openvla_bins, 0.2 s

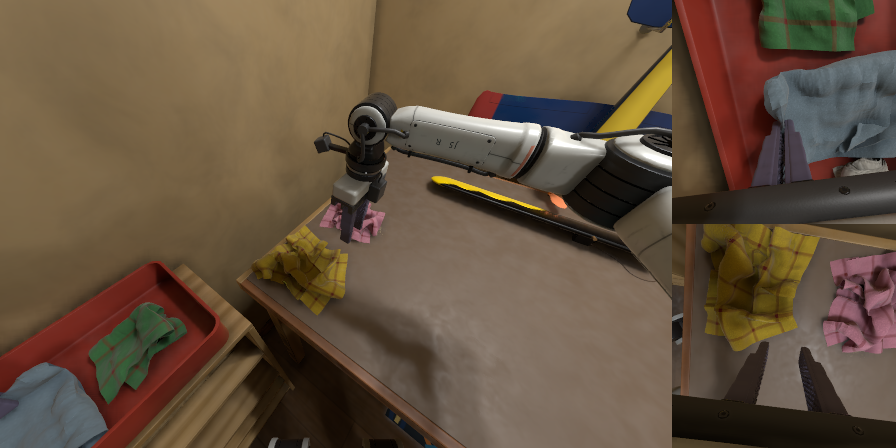R 37 15 529, -7 66 74, 57 -58 58, 41. L -554 300 370, 1 72 70, 82 39 -42, 3. Base. Head 0 45. Camera 1307, 0 -71 -71

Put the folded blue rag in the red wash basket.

128 128 128 128 128 128 82 126 132 134 132 124 132 2 128 128 128 128 128
